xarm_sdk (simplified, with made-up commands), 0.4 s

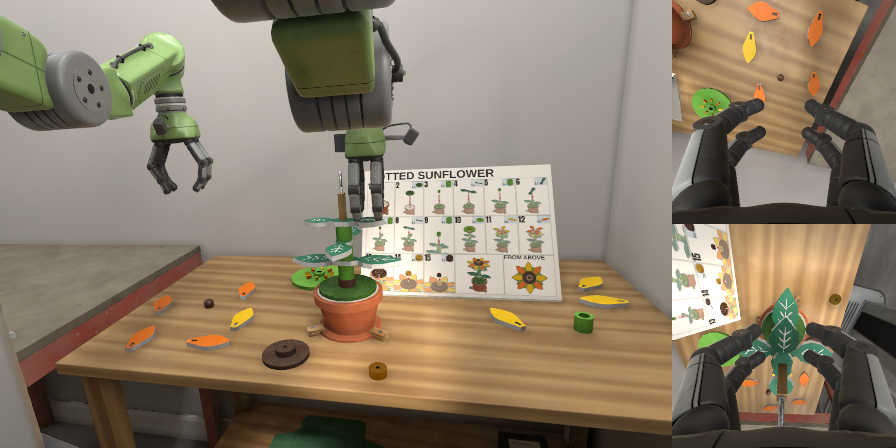R 516 -74 238, 1 0 -100, -97 -25 -1, 48, tips 18 -32 147, 18 32 146, -18 32 146, -18 -32 146. L 499 332 284, 0 0 -100, -42 91 0, 45, tips 19 30 147, 18 -30 147, -18 -30 146, -18 30 146. Base. Camera -149 -307 402, 88 40 -26, 39 -92 -7
right.set_servo_cartesian([516.5, -73.8, 238.5, -179.5, -0.1, -75.5])
right.set_gripper_position(324)
right.move_thumb(18.1, -31.9, 146.5)
right.move_index(18.4, 32.3, 146.4)
right.move_middle(-18.4, 31.7, 146.5)
right.move_ring(-18.4, -31.6, 146.2)
left.set_servo_cartesian([499.0, 331.6, 283.6, -179.9, -0.2, -155.4])
left.set_gripper_position(301)
left.move_thumb(18.7, 30.3, 147.0)
left.move_index(18.4, -30.3, 146.7)
left.move_middle(-18.4, -30.1, 146.5)
left.move_ring(-18.4, 30.3, 146.4)
base.move(0.0, 0.0, 0.0)

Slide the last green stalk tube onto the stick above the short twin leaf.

right.set_servo_cartesian([532.7, -134.3, 262.2, -179.7, 0.0, -91.5])
right.set_gripper_position(328)
right.move_thumb(18.1, -32.7, 146.4)
right.move_index(18.4, 32.4, 146.4)
right.move_middle(-18.4, 31.6, 146.4)
right.move_ring(-18.4, -32.0, 146.1)
left.set_servo_cartesian([498.5, 331.0, 283.7, -180.1, -0.3, -155.4])
left.set_gripper_position(302)
left.move_thumb(18.8, 31.2, 147.0)
left.move_index(18.4, -30.8, 146.8)
left.move_middle(-18.4, -29.8, 146.6)
left.move_ring(-18.4, 29.9, 146.4)
base.move(0.1, 0.1, 0.0)
